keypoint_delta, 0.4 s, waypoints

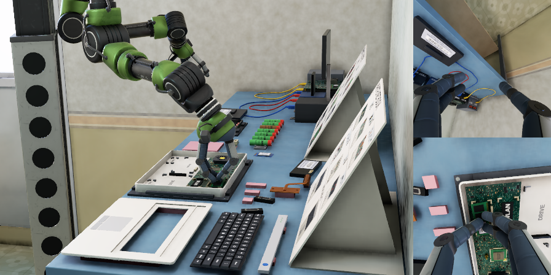R 13 468 1416, 1 100 -1, -97 1 25, 0, tips 0 -6 143, 12 8 147, -12 7 145. L -40 366 2300, 49 84 25, -52 5 85, 59, tips 0 39 146, 12 -37 147, -12 -37 147. Base. Camera 503, -1 26 97, 100 3 0

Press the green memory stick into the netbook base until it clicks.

R498521501496501503496500502t500507498i500490497m500493498 L501499498497500505502501497t500501500i500500500m500500500 B500500500
